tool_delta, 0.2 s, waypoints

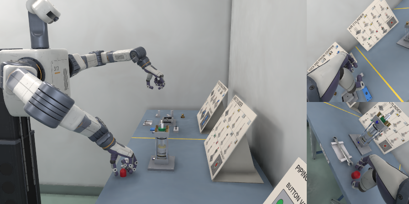R -126 497 1038, 0 100 0, 91 0 42, 42, tips 15 19 125, 24 75 126, 7 75 126, -10 40 66, -21 39 59. L 11 246 1517, 0 100 -1, -96 0 27, 14, tips 18 -26 107, 18 -68 108, 6 -43 74, -10 -41 66, -21 -39 60. Base. Camera 517, 0 20 98, 100 1 0

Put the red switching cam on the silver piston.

R500500500500500500497t500503500i500497500m500497500r500500500l500500500 L500500500500500500501i500500500m500500500l501500499 B500500500
